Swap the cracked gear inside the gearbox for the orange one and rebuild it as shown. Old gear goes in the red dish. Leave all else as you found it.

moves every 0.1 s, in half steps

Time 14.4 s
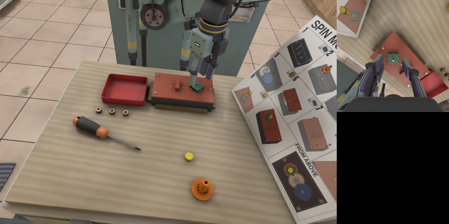C551 R531601367500600500424500435048e579565439

R498532500
R498538500
R500532500
hold
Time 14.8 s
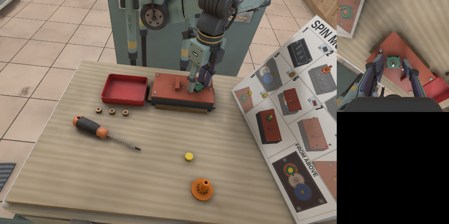C551 R531608367500600500424500435048e580569439

R500506500
hold
R500500500500500498481
hold
hold
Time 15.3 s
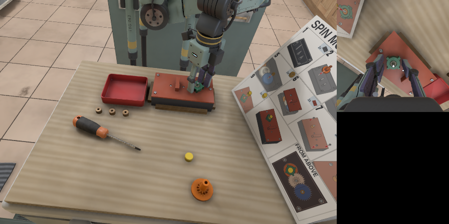C551 R530608367500600500424500435044e580569439

hold
hold
hold
hold
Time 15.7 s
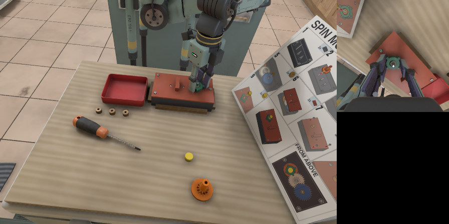C551 R531608367500600500424500435034e580569439

R500500500500500500493
R500500500500500500504
hold
hold
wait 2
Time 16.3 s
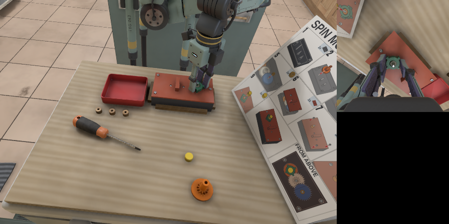C551 R530608367500600500424500435034e580569439

R500478500
R500456498
R503448490e488470489
R506454473e485470480
